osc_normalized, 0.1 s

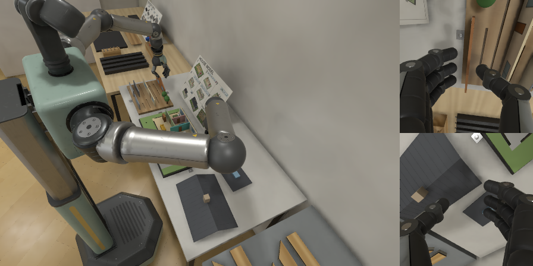R 462 -261 160, 0 0 -100, 75 66 0, 49, tips 0 -34 145, 23 32 146, 0 33 147, -23 33 147. L 610 484 125, 8 -1 -100, -99 14 -8, 26, tips 0 23 145, 23 -21 147, 0 -21 147, -23 -21 147. Base. Camera 45 -717 995, 42 54 -73, 83 -55 7

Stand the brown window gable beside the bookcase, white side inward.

[0.000, 0.000, 0.000, 0.000, 0.000, 0.000, 0.22, 0.000, 0.000, 0.000, 0.000, 0.000, 0.000, 0.000, 0.000, 0.000, 0.000, 0.000, 0.000, 0.002, 0.062, -0.009, 0.000, 0.000, 0.000, 0.57, 0.000, 0.000, 0.000, 0.000, 0.000, 0.000, 0.000, 0.000, 0.000, 0.000, 0.000, 0.000, 0.000, 0.000, 0.000]
